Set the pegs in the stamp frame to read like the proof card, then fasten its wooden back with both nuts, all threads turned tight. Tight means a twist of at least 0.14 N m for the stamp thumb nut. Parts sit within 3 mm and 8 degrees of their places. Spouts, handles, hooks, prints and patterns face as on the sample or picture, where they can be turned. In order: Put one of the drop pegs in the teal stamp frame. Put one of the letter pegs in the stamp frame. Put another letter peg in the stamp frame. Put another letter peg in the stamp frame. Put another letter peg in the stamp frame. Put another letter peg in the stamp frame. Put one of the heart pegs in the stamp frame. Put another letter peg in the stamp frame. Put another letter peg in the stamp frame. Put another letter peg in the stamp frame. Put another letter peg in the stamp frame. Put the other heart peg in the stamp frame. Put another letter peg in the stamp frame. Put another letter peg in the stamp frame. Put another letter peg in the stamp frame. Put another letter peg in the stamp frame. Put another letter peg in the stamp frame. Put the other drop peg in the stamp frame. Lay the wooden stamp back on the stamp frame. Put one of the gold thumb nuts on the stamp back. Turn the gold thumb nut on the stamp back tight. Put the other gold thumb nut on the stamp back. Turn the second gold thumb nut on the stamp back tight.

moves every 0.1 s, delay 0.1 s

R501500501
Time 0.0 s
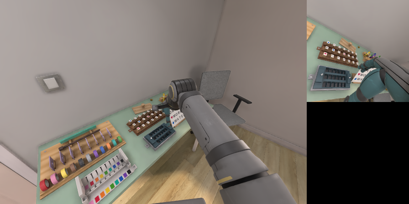C532 R517575342500600500492500600081t513490603i518589604m503590605e538551243

R501498501
R501493501e500493500
R500486501e500486500
R500477501e500478500
R500470501e500474501
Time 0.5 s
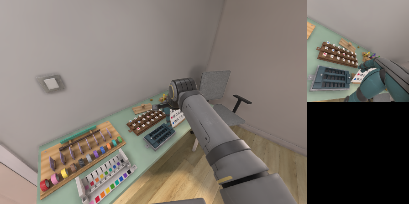C532 R514577342500600500492500600081t513490603i518589604m503590605e535554243

R501466501e500472502
R501468500e500472501
R501470501e500472500
R500472501e500472500
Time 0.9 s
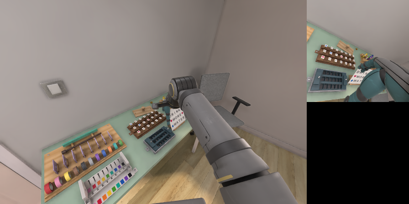C532 R514578341500600500491500600081t513490603i518589604m503590605e536556243

R500473501e500472500
R501473501e500472500
R501473501e500472499
R501472501e500471500
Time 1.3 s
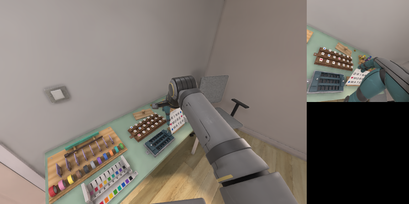C532 R519578339500600500491500600081t513490603i518589604m503590605e540556241

R501471501e500471500
R500471501e500471500
R501471501e500471500
R500473501e500471499
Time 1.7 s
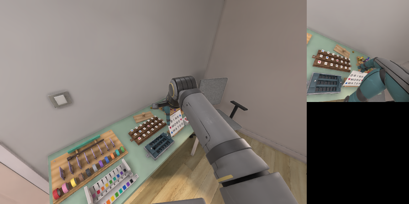C532 R516576341500600500491500600081t513490603i518589604m503590605e537554242

R501478501e500472498
R501485501e500479498
hold
hold
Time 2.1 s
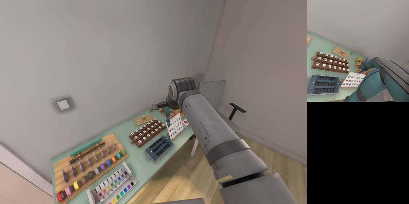C532 R515577344500600500490500600081t513490603i518589604m503590605e538553245

hold
hold
B501499501
B504494505
B508487510
